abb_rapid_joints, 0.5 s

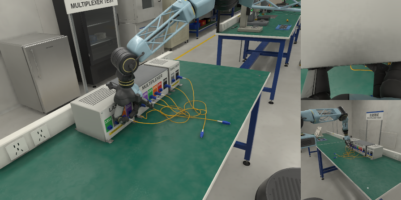R joints 3 79 46 61 115 -61 -22, 909 237 58, 11 -11 -99, -34 -94 7, 9, tips 0 -18 157, 30 124 157, 0 15 159, -30 123 159. Torso joints 609. Camera 516 1005 585, 31 -83 -46, -95 -32 -7
MoveAbsJ [2.8,78.6,46.2,60.7,115.3,-60.6,-21.6], vmax, fine, tool0;
g_MoveTo 9.3;
Set_thumb [0.0,-17.6,157.4];
Set_index [30.3,124.3,157.1];
Set_middle [0.0,15.0,159.4];
Set_ring [-30.3,122.5,158.9];
Set_torso [609.0];

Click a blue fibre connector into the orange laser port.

g_MoveTo 24.7;
Set_thumb [0.0,-25.2,157.4];
Set_index [30.3,124.6,156.6];
Set_middle [0.0,22.6,159.4];
Set_ring [-30.3,125.1,156.3];
